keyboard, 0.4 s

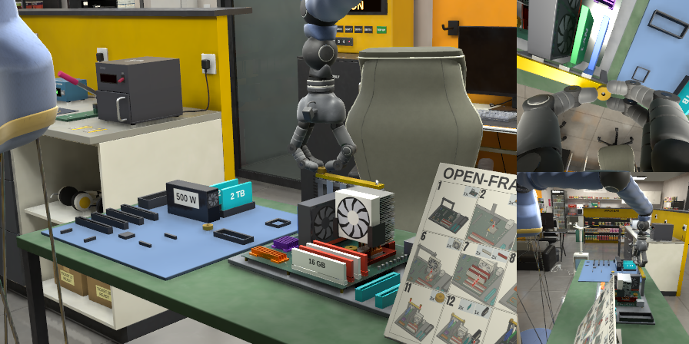R 127 425 1749, 0 100 0, -86 0 51, 13, tips 0 -19 158, 15 15 159, -15 17 161. Base. Camera 577, -1 24 97, 100 4 0

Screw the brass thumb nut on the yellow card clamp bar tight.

> a1 e41 x13 thumb 0 -4 3 index 0 4 2 middle 0 5 3
